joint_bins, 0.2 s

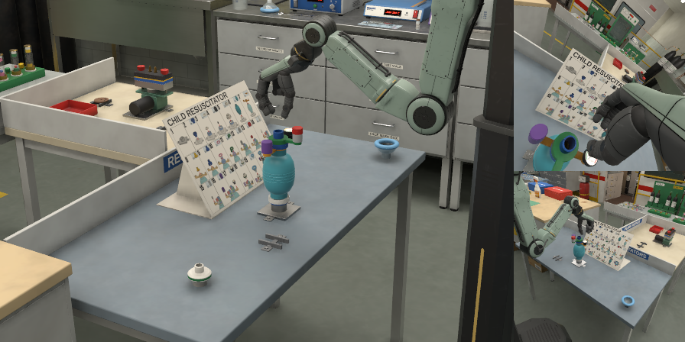R joints -20 1 126 -7 -90 10, 522 153 284, 0 0 -100, 99 14 0, 33, tips 20 31 148, 30 83 150, 8 83 149, -13 48 79. Torso joints 771. Base. Camera -982 1617 994, 68 -62 -39, -68 -73 -2

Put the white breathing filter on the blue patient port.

103 128 126 115 126 146 78 128 124 129 128 128 128 128 129 129 128 128 129 128 128 128 128
